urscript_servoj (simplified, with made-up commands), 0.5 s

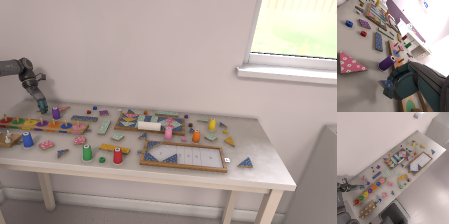R joints -8 65 -18 37 -13 102 128, 561 -69 37, 0 0 -100, -65 -76 0, 19, tips 13 23 104, 20 54 105, 5 55 105. Torso joints 452. Base. Camera -376 -681 567, 89 2 -46, 6 -100 7
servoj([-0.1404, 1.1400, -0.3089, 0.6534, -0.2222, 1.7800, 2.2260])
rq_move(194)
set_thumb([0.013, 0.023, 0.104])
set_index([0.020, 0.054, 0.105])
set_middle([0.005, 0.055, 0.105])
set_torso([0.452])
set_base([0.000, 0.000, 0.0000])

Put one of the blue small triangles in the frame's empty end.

servoj([-0.1209, 1.1208, -0.3249, 0.5001, -0.2348, 1.9362, 2.1534])
rq_move(240)
set_thumb([0.012, 0.025, 0.104])
set_index([0.020, 0.052, 0.105])
set_middle([0.005, 0.054, 0.105])
